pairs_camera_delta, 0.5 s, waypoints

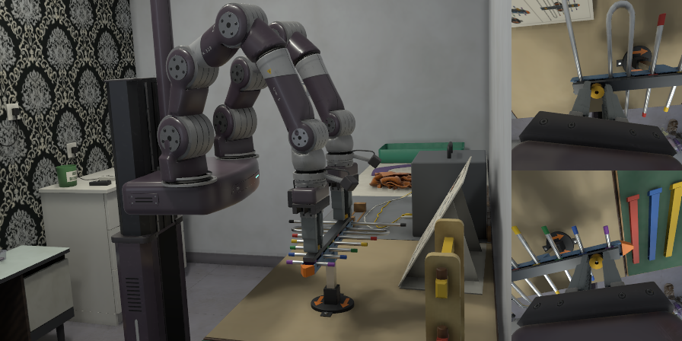R 118 151 1234, 6 99 15, -41 16 -90, 24. L 216 107 1493, 7 99 15, -60 16 -78, 24. Base. Camera 535, -6 -99 -16

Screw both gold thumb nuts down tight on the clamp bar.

R: position x=+0 y=+0 z=+0 rotation rx=-0.4 ry=+0.0 rz=-0.3 grip=+15 | L: position x=+0 y=+0 z=+0 rotation rx=+0.0 ry=-0.4 rz=+0.0 grip=+15 | base forward=+0 left=+0 turn_left=+0.0
